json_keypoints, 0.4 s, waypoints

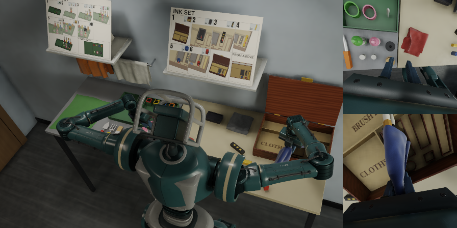R 456 -378 77, 0 1 -100, -28 -96 -1, 19. L 317 307 181, 14 -21 -97, -18 -97 19, 33. Base. Camera -568 -419 1512, 56 36 -75, 39 -91 -15
{"right": {"points": [455.1, -379.5, 197.4, 461.1, -359.7, 77.6, 450.1, -397.3, 77.3]}, "left": {"points": [299.9, 332.9, 296.5, 312.0, 281.4, 185.6, 321.5, 332.8, 175.5]}, "base": [0.0, 0.0, 0.000]}

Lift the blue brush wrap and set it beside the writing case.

{"right": {"points": [456.0, -378.4, 198.3, 462.0, -360.9, 78.5, 451.1, -394.0, 78.2]}, "left": {"points": [299.8, 333.0, 296.5, 312.0, 281.5, 185.5, 321.4, 332.9, 175.5]}, "base": [0.1, 0.0, 0.000]}
